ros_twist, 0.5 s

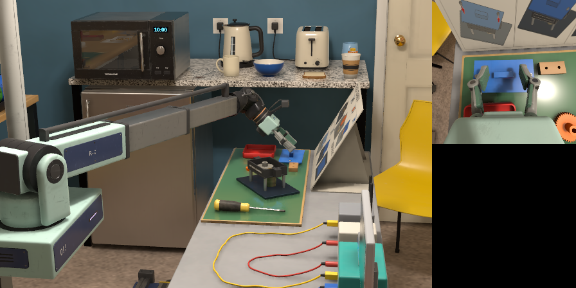R 595 935 58, 72 -1 -69, 0 -100 0, 60. Base. Camera 763 -1479 779, -17 94 -28, 98 17 -2

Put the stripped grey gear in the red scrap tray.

twist: {linear: {x: -0.041, y: -0.190, z: 0.088}, angular: {x: 0.02, y: -0.01, z: 0.41}}
gripper: {position: 0.046}
cmd_vel: {linear: {x: 0.000, y: 0.000}, angular: {z: 0.000}}
